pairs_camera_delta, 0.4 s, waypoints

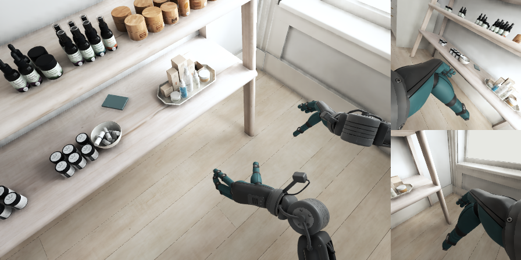R 356 -35 827, -47 29 84, 38 -79 48, 96, tips 15 -12 123, 21 106 124, 4 106 125, -13 107 122. L 118 114 694, -14 -43 89, 98 -20 5, 96, tips 15 12 123, 21 -106 124, 4 -106 125, -13 -107 122. Base. Camera 1258, -6 -55 -83

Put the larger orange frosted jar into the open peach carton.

R: position x=-3 y=-5 z=+2 rotation rx=-0.3 ry=+0.5 rz=+0.3 | L: position x=-3 y=-5 z=+2 rotation rx=-0.7 ry=+0.1 rz=-0.2 | base forward=+93 left=-1 turn_left=+0.2
